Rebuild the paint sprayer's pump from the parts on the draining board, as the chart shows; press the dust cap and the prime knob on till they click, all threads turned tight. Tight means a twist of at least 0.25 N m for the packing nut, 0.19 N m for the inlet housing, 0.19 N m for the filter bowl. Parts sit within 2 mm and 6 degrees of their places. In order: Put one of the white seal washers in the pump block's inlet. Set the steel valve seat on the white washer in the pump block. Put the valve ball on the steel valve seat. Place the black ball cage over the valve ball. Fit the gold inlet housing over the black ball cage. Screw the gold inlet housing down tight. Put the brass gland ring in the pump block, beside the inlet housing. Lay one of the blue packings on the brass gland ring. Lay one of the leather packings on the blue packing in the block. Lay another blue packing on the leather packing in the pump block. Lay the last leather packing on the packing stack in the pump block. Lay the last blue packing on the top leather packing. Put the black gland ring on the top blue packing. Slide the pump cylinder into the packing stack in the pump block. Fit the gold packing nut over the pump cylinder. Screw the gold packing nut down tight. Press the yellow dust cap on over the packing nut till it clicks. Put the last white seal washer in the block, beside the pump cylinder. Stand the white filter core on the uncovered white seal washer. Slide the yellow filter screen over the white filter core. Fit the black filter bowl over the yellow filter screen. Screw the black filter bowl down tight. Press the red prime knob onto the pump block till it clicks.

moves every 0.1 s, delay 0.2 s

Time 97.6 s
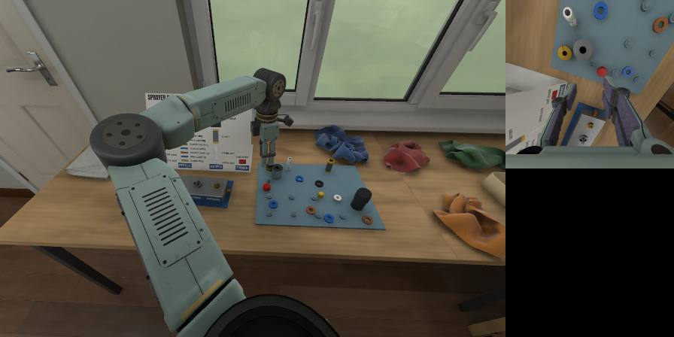C544 R519615383500600500527500404044e459555318

R553509505
R551515505
R539527504
R519540502
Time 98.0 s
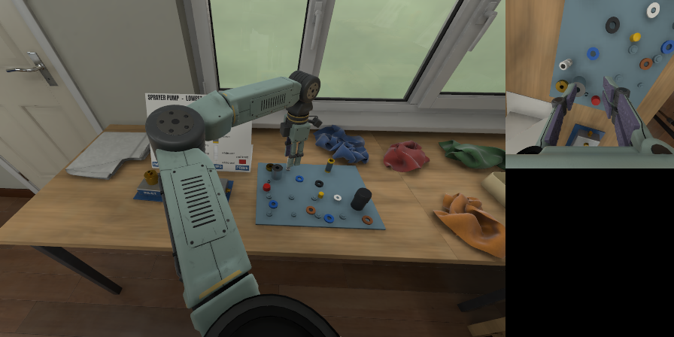C544 R542618385500600499527500404044e476557328

R504542501
R499534500
R500520499
R499509500
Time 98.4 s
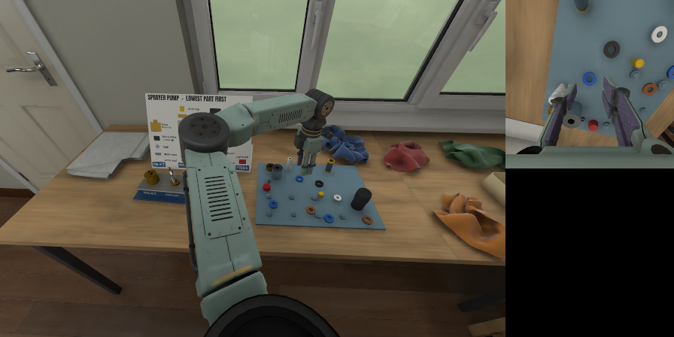C544 R550633386500600500527500404044e479565331

hold
hold
hold
hold
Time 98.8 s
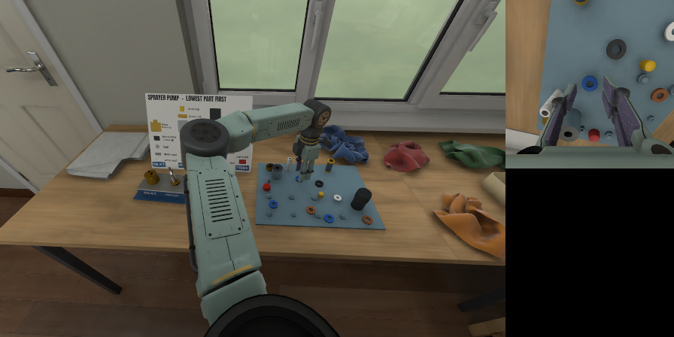C544 R550637386500600500527500404044e478566331

R500506500
R500512500
R500516500
R500514500500500500475
R500509500
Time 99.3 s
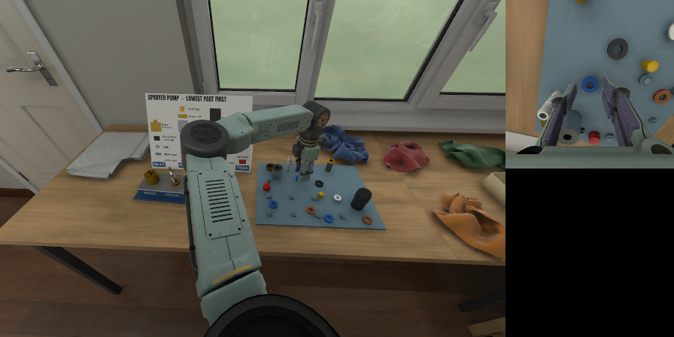C544 R550640386500600500527500404044e478568331

R500504500
hold
R500501500
hold
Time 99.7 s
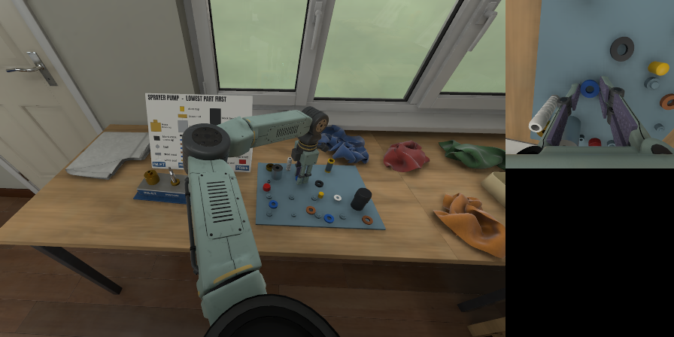C544 R550643386500600500527500404030e479569332

hold
R500492500
R499482500
R492467499
